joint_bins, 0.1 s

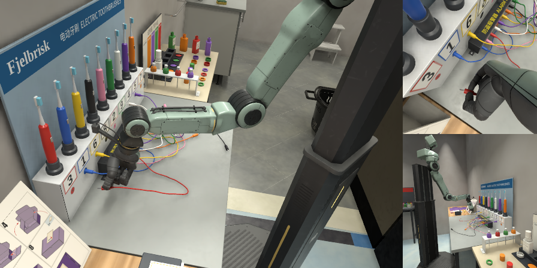R joints -67 19 76 -2 -81 119, 300 565 115, -27 63 -73, 58 -50 -65, 0, tips 23 42 128, 25 66 131, 8 54 75, -13 52 68. Torso joints 824. Base. Camera -314 815 844, 55 -58 -60, -66 -75 11

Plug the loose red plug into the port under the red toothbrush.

127 133 116 128 134 146 0 128 128 128 128 128 128 128 128 128 128 128 128 128 128 128 128
